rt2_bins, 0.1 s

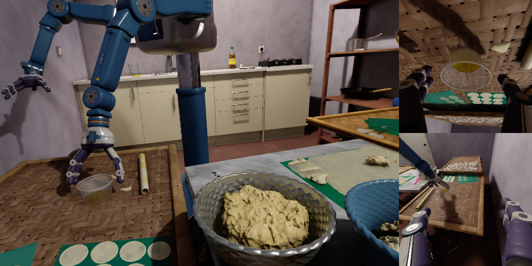R 598 -317 248, 50 79 -37, 84 -54 -3, 126, tips 0 -75 146, 12 74 147, -12 74 147. L 674 227 21, 38 23 -90, -55 84 -1, 122, tips 0 70 146, 12 -69 146, -12 -69 146. Camera 989 829 321, -78 -56 -29, -57 82 -6

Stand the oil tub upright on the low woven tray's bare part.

0 128 128 128 128 128 128 0 128 128 128 128 128 128 128 128 128 125 127 136 128 128 128 8 128 128 128 128 128 128 128 128 128
